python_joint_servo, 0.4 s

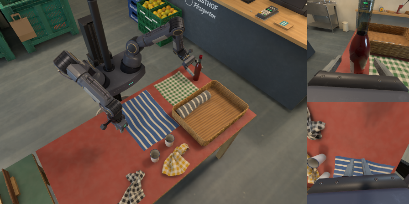R joints 3 33 6 90 -27 61 91, 508 -235 171, 0 0 -100, -97 -25 0, 22. L joints 29 45 -48 116 -56 -77 23, 403 529 90, 90 11 -42, 12 -99 0, 100. Torso joints 533. Base. Camera 1085 -428 1216, -47 36 -80, 62 78 -1
right.servo_j([0.057, 0.575, 0.100, 1.564, -0.465, 1.067, 1.587])
right.gripper.move(0.022)
left.servo_j([0.505, 0.787, -0.840, 2.017, -0.981, -1.343, 0.397])
left.gripper.move(0.100)
torso.move(0.533)
base.move(0.000, 0.000, 0.000)

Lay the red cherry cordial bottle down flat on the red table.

left.servo_j([0.497, 0.797, -0.828, 2.002, -0.966, -1.326, 0.403])
left.gripper.move(0.060)
